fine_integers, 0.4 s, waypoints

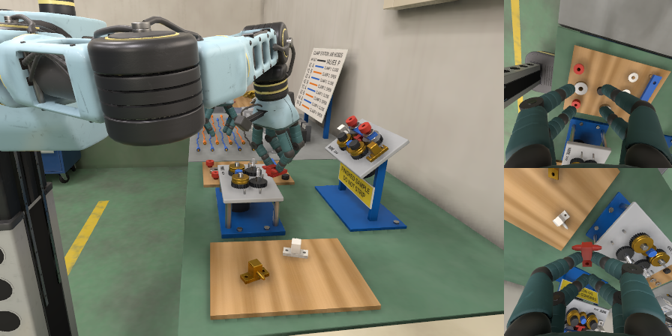R 470 -138 178, 21 15 -97, -59 80 0, 8, tips 19 -13 130, 19 11 130, -19 6 130, -19 -4 131. L 377 280 136, 0 0 -100, 97 23 0, 36, tips 18 26 131, 19 -25 131, -19 -25 131, -19 26 131. Base. Camera 308 -759 392, 16 93 -34, 99 -16 3
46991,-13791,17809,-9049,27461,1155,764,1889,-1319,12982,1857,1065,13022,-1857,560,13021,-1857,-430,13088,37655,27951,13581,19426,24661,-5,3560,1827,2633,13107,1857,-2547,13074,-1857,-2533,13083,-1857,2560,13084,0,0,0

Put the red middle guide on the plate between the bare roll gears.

45614,-1867,16431,-1038,28795,196,0,1882,365,12164,1857,-1573,11456,-1857,-2020,11444,-1857,2317,11262,37653,28072,13524,19422,24657,-21,3569,1831,2638,13104,1857,-2560,13070,-1857,-2568,13090,-1857,2515,13090,-18,-10,-1
